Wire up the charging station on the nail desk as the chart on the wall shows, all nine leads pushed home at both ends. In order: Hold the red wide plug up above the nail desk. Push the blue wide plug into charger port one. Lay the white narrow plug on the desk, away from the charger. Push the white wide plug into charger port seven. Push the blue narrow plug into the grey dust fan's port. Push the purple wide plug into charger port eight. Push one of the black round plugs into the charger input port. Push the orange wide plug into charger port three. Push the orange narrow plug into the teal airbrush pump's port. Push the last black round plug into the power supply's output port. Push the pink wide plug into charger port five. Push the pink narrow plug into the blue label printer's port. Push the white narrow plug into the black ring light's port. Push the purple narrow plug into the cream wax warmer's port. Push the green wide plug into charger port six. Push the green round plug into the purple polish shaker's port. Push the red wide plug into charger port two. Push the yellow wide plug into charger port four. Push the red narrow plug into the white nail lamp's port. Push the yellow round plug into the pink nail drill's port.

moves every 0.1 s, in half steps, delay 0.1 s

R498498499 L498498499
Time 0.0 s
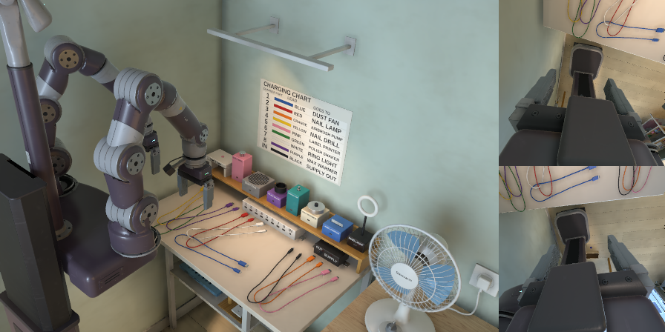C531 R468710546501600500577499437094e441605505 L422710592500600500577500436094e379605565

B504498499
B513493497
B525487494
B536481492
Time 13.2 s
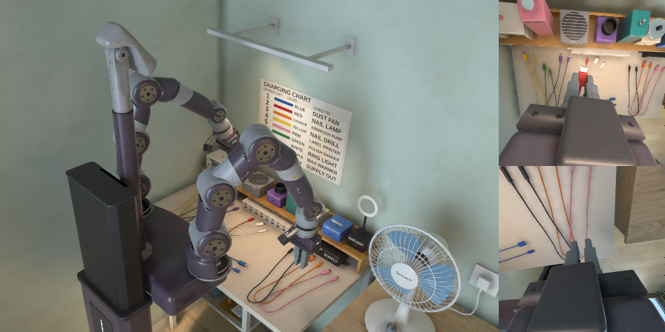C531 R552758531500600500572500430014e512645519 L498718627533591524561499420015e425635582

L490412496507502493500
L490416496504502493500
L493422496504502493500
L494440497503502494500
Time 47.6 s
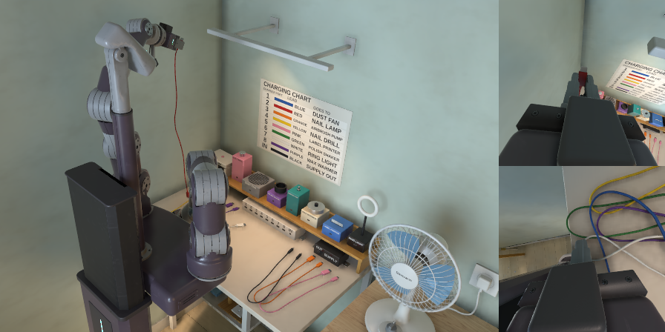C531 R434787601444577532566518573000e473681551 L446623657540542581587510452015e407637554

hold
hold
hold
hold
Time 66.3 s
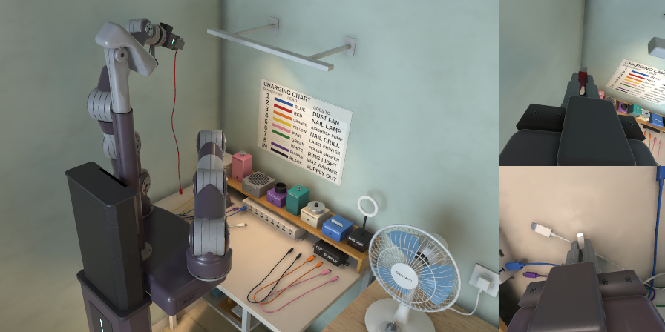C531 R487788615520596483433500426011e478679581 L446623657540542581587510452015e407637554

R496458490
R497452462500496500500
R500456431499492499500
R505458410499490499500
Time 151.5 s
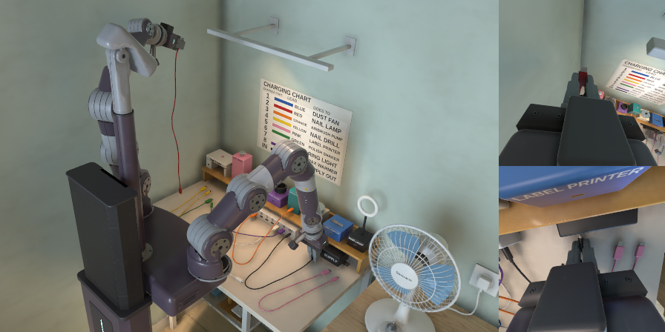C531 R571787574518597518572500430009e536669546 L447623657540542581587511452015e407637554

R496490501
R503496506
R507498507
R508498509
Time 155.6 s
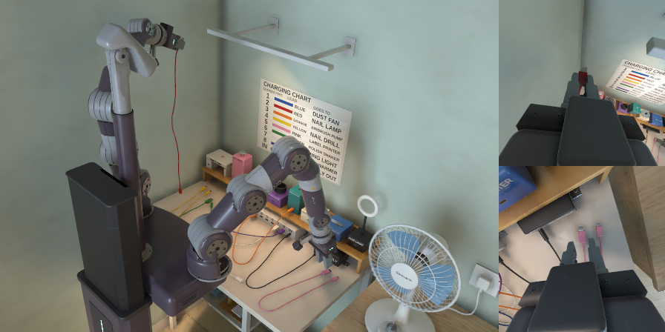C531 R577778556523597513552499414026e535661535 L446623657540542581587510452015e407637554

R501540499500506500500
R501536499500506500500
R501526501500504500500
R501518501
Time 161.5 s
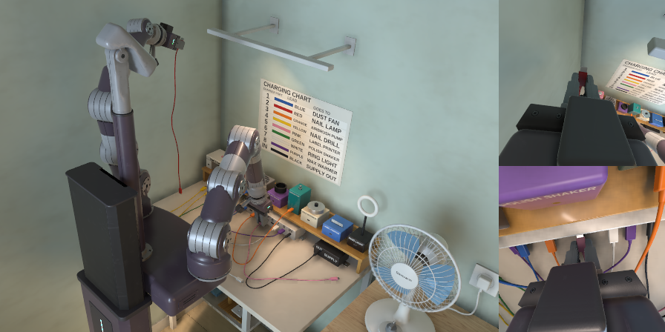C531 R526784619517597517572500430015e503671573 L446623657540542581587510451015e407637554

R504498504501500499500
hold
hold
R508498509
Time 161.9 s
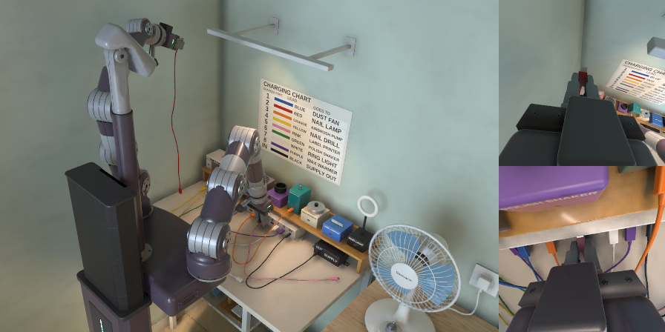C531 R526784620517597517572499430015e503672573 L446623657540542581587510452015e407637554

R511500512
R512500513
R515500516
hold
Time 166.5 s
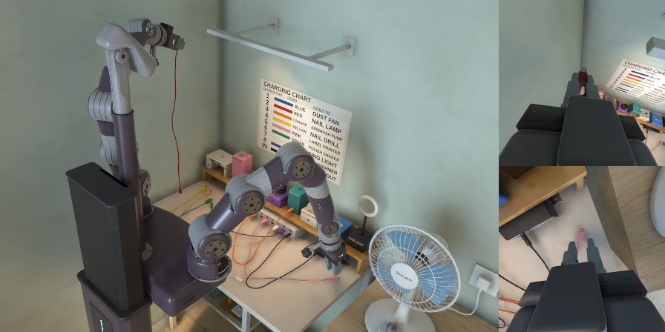C531 R584778547522597512552499414022e538662529 L447623656540542581587510451015e407637554

hold
hold
hold
R499498501
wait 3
R497510503501514501500
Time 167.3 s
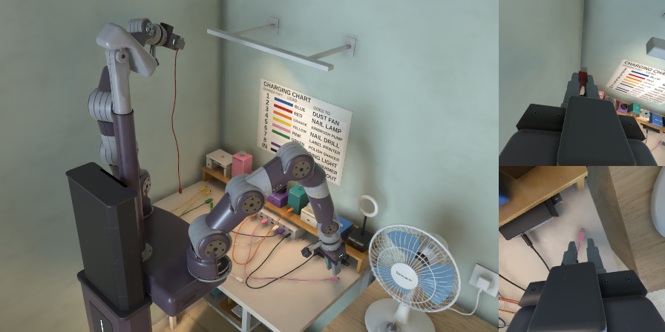C531 R583778547522597512552499414022e537662529 L447623656540542581587510452015e407637554

R497520506503528500500
R500524506501532499500
R498524507500532500500
R497524506500532500500
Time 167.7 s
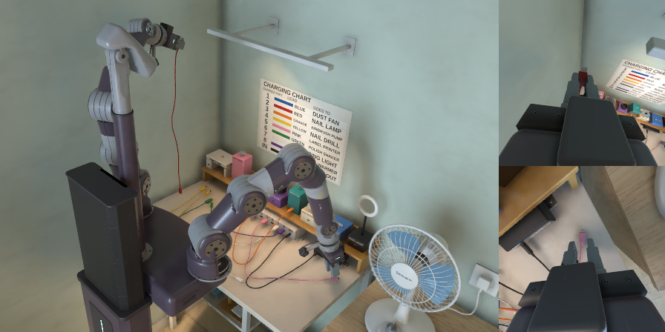C531 R584782548524597509537500407022e539665531 L447623656540542581587510451015e407637554

R499522501500532500500
R500518500501520499500
R501514501
R501512499500502500500
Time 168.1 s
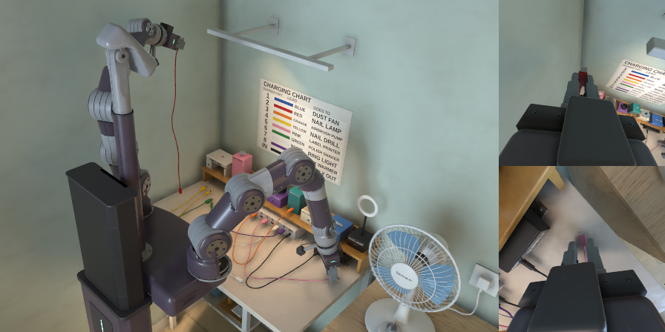C531 R584787549526597504518500402022e539670534 L447623657540542581587510451015e407637554

R501508499
hold
R500500500500500500478
hold
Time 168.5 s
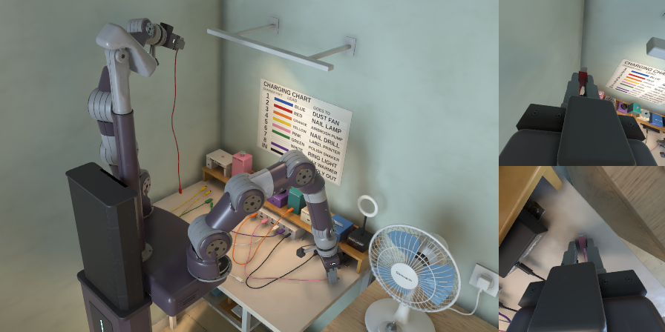C531 R584789549526597504517500401022e540672535 L446623656540542581587510452015e407637554

hold
hold
hold
hold
R493478498
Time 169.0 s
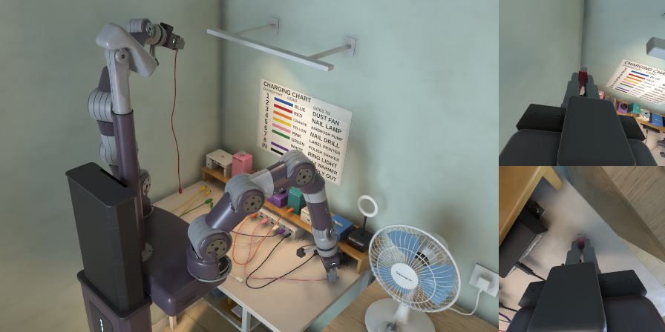C531 R584789549525597504517500401011e540672535 L446623656540542581587510452015e407637554

R487456495
R478442488500498500500
R474440481
R476430481500494500500
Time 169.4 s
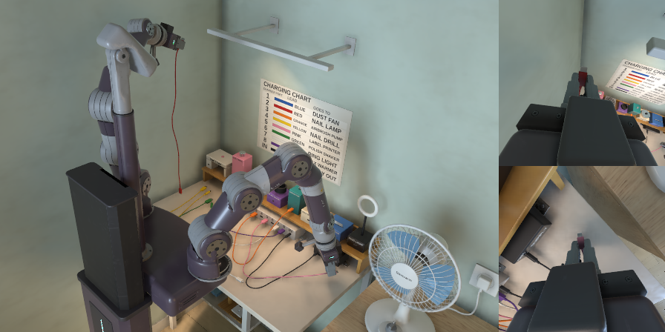C531 R581779547526597504518500402011e536665533 L447623657540542581587511452015e407637554

R483424488500488500500
R496434510499478501500
R505450531499470501500
R513468548500464503500
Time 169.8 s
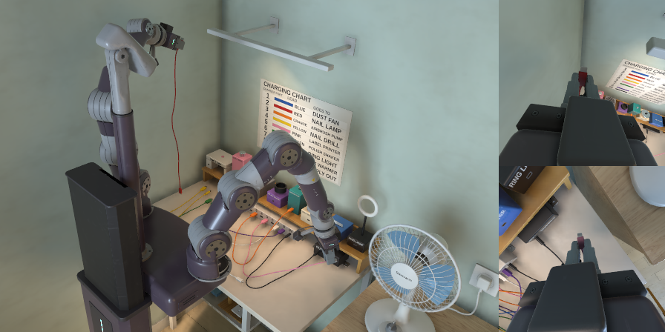C531 R579765547525597507530499404011e528653528 L446623656540542581587510452015e407637554

R517480556501462501500
R518488557500462500500
R520488556501462499500
R517490550501466499500
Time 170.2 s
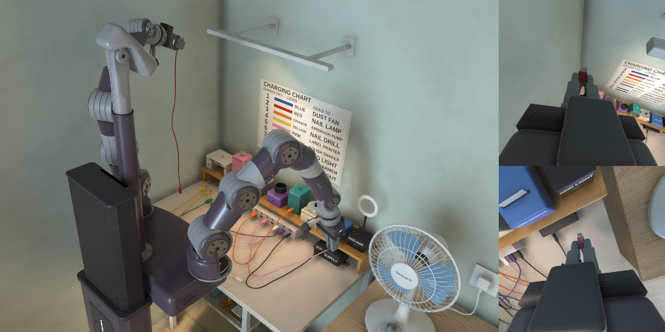C531 R583761559521597513555499417011e528654531 L447623657540542581587510452015e407637554

R513490543501472499500
R509492533500480500500
R505494520500486500500
R503498509
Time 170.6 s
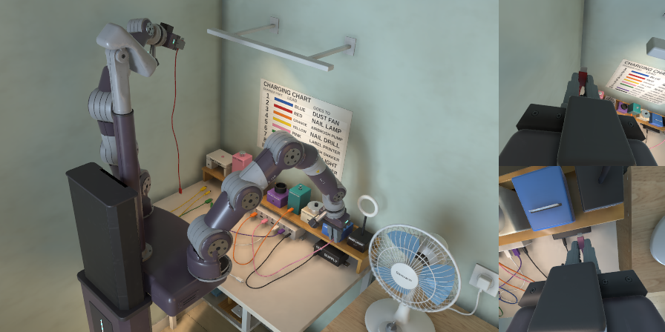C531 R586760568518597517570499429011e530657535 L447623657540542581587510451015e407637554

R500498503
hold
hold
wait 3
R484506515
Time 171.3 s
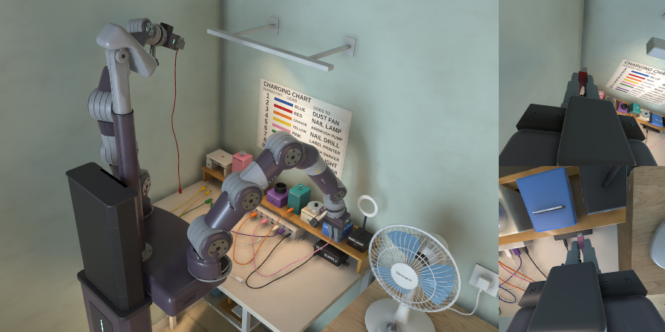C531 R586760568518597517571499430011e530657535 L447623657540542581587510452015e407637554

R468514530
R464520537500498500500
R469522535
R482522522
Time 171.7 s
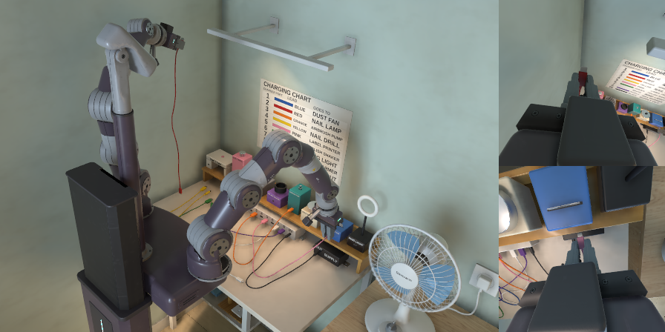C531 R580763575518597517572499430011e529658539 L446623657540542581587510452015e407637554

R496518510
R503510506
R504504504
R504500504
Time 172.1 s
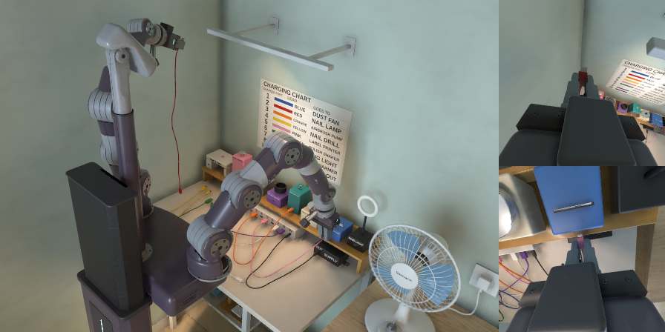C531 R580767578518597517572500430011e530660542 L447623657540542581587510451015e407637554

R504498504
R504498504
R506498506
R508496509
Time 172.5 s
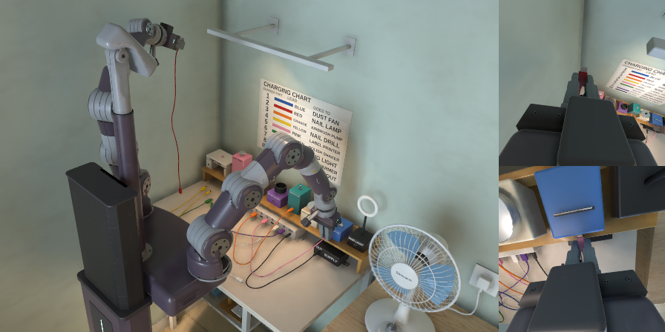C531 R581767579517597517572499430011e531661542 L446623657540542581587510451015e407637554

R508496509501500499500
R507496507
R506496506
hold
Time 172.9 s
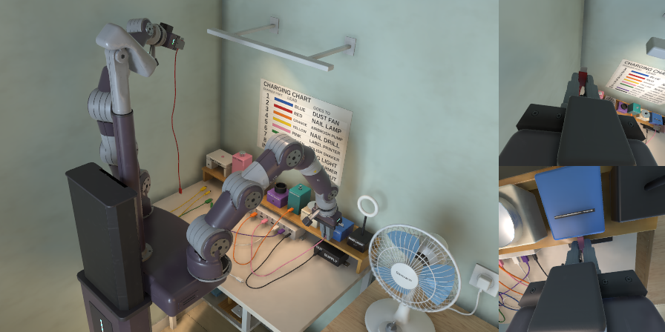C531 R582767579517597517572500430011e531662543 L446623656540542581587510451015e407637554

hold
R507496507
R510498510
R512498513
R514498514
hold
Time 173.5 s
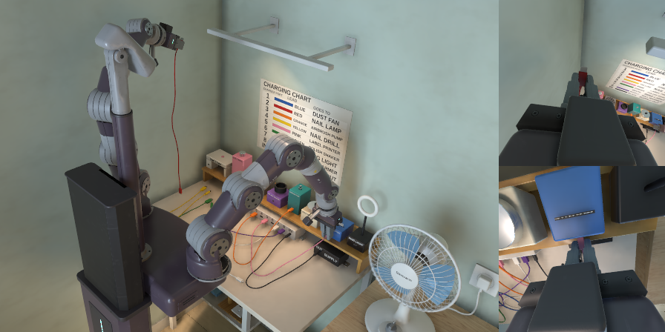C531 R582767580517597517572500430011e532663543 L446622656541541581587510451015e407637554

hold
R504498504
R500498500
hold
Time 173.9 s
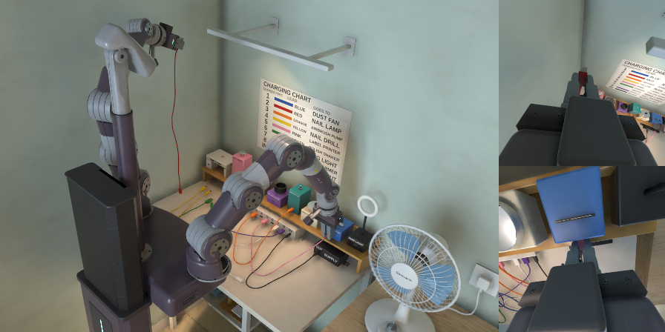C531 R583767580517597517572499430011e532663544 L446622656540542581587510452015e407637554

hold
hold
R499498501501500499510
R499498501501500499504
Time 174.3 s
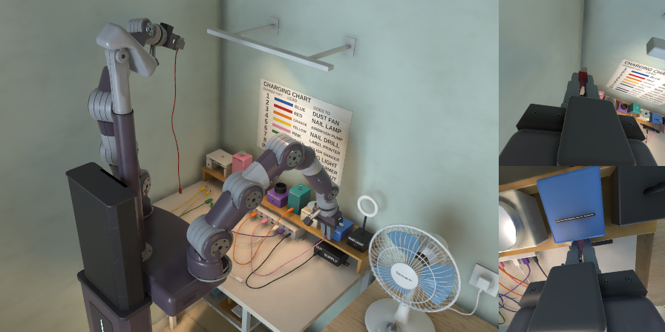C531 R583767580518597517572499430011e532663543 L446623657540542581587510452015e407637554

R499496499
R496478496500502500500
R492462491500504500500
R492462491500512500500
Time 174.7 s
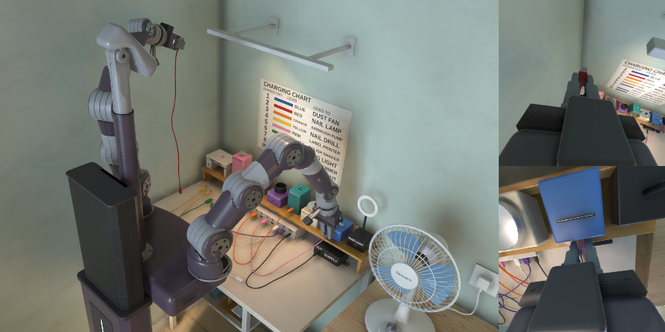C531 R582766580518597518571499430015e531662543 L447623657540542581587510452015e407637554

R489472491500522500500
R473482489500530500500
R455490485500536503507
R438494482500536503500
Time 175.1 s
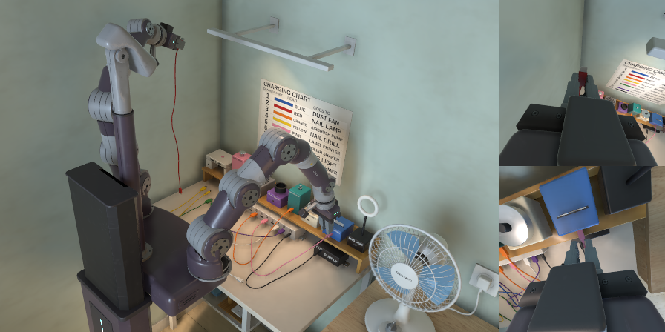C531 R579760578521597515560499420015e526657541 L447623657540542581587511452015e407637554

R430498479500536500500
R424500476500538500500
R423502474499538501500
R421502473499536501500
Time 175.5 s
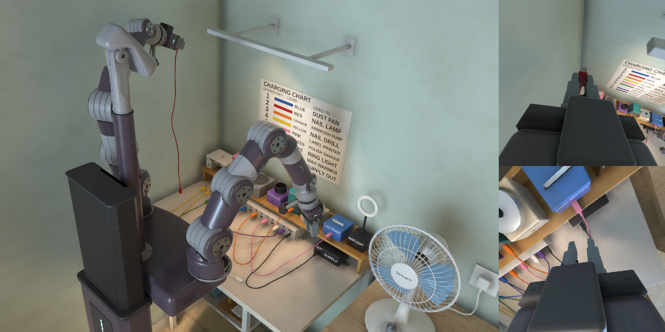C531 R565759574524597509535500406022e517651540 L446623657540542581587511452015e407637554

R419502470499536501500e458478496
R415502465500538503500e458478493
R410502461500538503500e455482490
R408502458499538501500e452484488
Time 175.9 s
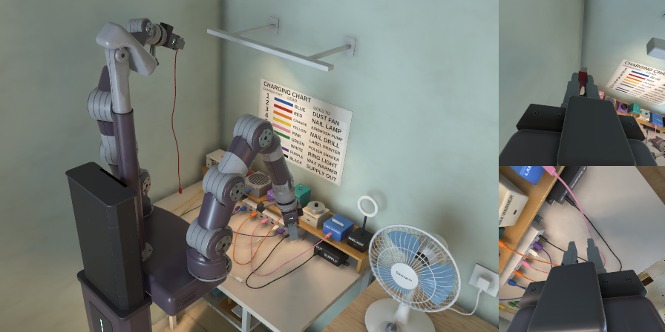C531 R548760568526597502508500400022e508646539 L446623657540542581587511452015e407636554

R405502455499538501500e452484488
R402502452500538503500e452486482
R402504450500538503500e447494470 Le501500501
R402504450499538501500e448498466
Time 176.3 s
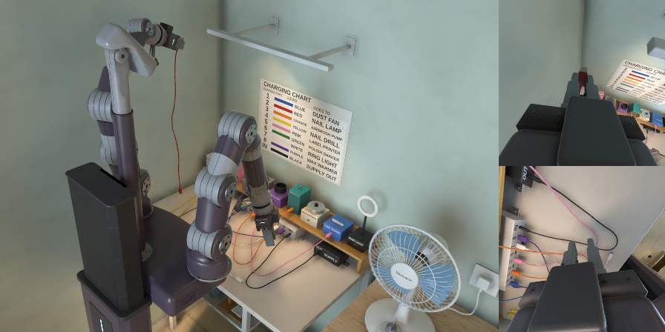C531 R527760559526597496480501402022e497642535 L446623657540542581587510452015e407637554

R402506450497536503500e455500473 Le501500501
R416524456498536504500
R436542465500536503500
R461560479500530503500
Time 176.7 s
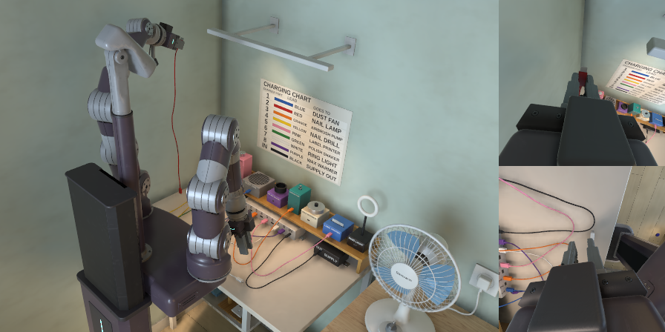C531 R508762549524596489454501411022e487643530 L446622656540542581587510452015e407637555

R483570491498522504500
R494558494498516504500
R497538497501510501500
R499518499
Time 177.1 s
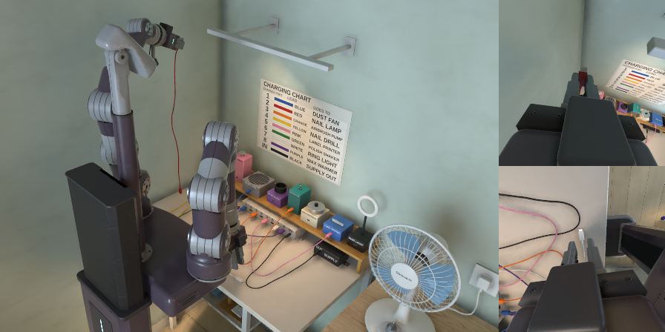C531 R502775546520597484439500421022e487653540 L446623657540542581587510451015e407637555

R500504500500502500500
hold
hold
hold
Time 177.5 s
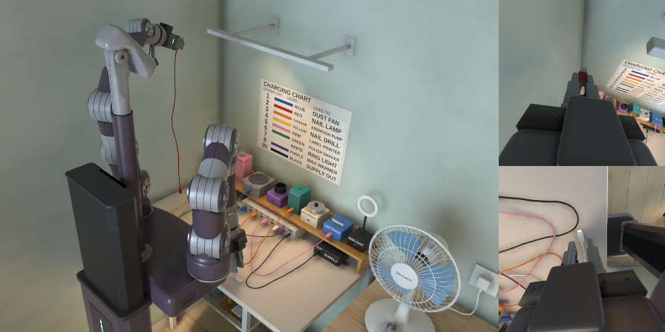C531 R502778546520597484437500422022e487655541 L446623656540542581587510452015e407637555

hold
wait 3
R501500499
hold
hold
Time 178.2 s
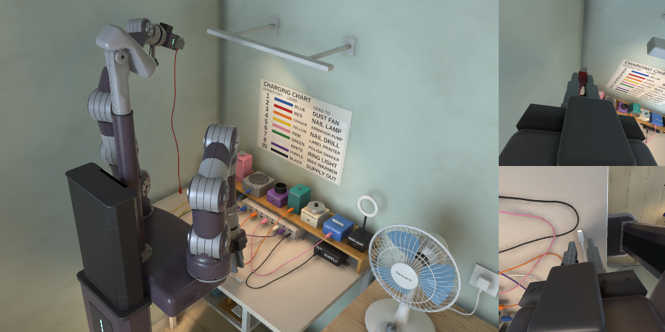C531 R502778546520597484437500422022e488655541 L446623657540542581587510451015e407637555

hold
R501516501
R503532503
R501538501500498500500
R501534501501498499500
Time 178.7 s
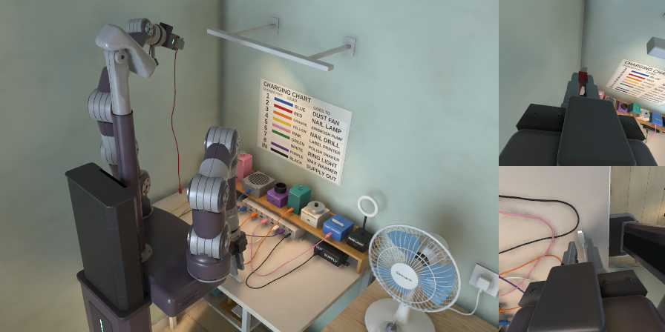C531 R503782546520597484437500422022e488658543 L446623656541542581587510451015e407637555

R501526499
R501518499
R501512499
R503508497500500500500
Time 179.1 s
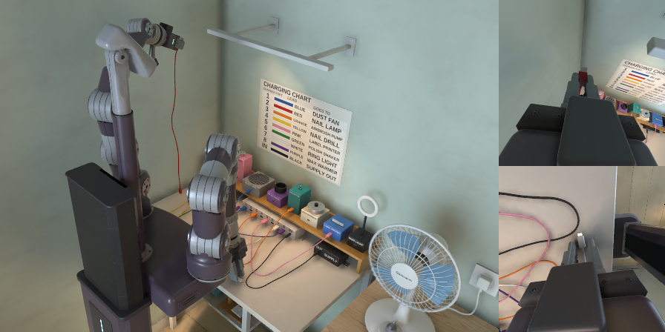C531 R503788547521597484438501422022e488664544 L446623656540542581587510451015e407637555

hold
hold
hold
R500500500500500500478
hold
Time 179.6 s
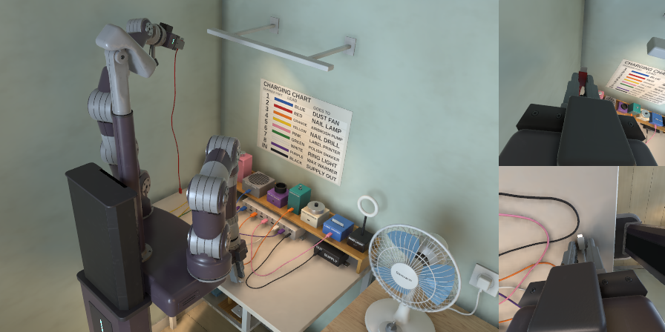C531 R503789546521597484438500422022e489665544 L446623657540542581587510452015e407637555

hold
hold
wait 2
R499478501
R501456501499494501500
